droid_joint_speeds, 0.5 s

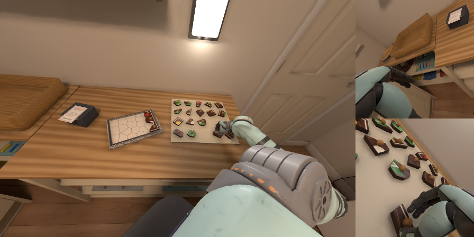R joints -37 39 33 126 55 -74 56, 233 -545 37, 0 1 -100, 78 -63 0, 25, tips 13 20 104, 20 58 105, 6 58 105. L joints -51 93 72 125 111 -76 52, 374 417 302, 0 0 -100, -100 0 0, 81, tips 13 10 103, 18 -89 104, 3 -90 105. Torso joints 234. Base. Head -42 42. Camera 123 -56 578, 46 -50 -73, -67 -74 9

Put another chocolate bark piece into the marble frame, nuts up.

[0.00, -0.01, -0.01, -0.01, -0.01, 0.01, -0.01, 0.79, 0.000, 0.008, 0.000, 0.000, -0.009, 0.000, 0.000, -0.011, 0.000, 0.00, 0.00, 0.00, 0.00, 0.00, 0.00, 0.00, 0.00, 0.000, 0.000, 0.000, 0.000, 0.000, 0.000, 0.000, 0.000, 0.000, 0.000, 0.000, 0.000, 0.000, 0.00, 0.00]
